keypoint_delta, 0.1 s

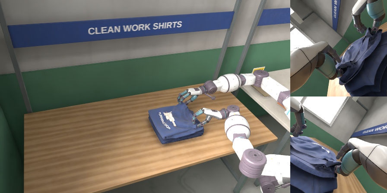R 369 1148 1398, -62 75 -23, -71 -66 -24, 28, tips 21 34 153, 30 82 155, 6 83 154. L 444 1149 1191, -63 75 -23, 78 61 -14, 29, tips 21 -34 153, 30 -83 154, 6 -83 154. Base. Camera 1262, 5 62 78, 100 -8 0

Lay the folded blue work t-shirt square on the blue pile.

R500500500493494497506506502t500505500i500494500m500496500 L500500500493495501507505499t500495500i500504500m500505500 B500500500
